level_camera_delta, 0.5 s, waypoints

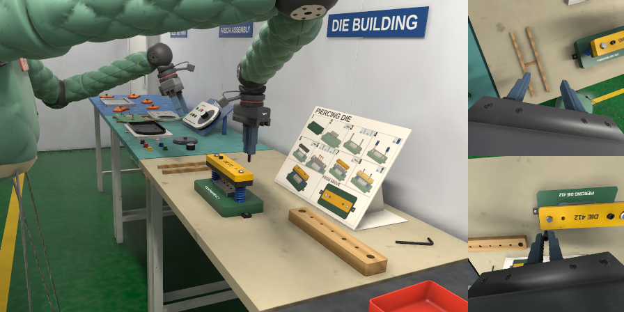R 54 272 1091, 0 100 0, -56 0 83, 11. L -171 233 1442, 40 91 -4, -10 0 -100, 60. Base. Camera 1315, 1 26 97, 100 -4 0

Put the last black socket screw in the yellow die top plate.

R466520535500479500489 L500500500 B500500500
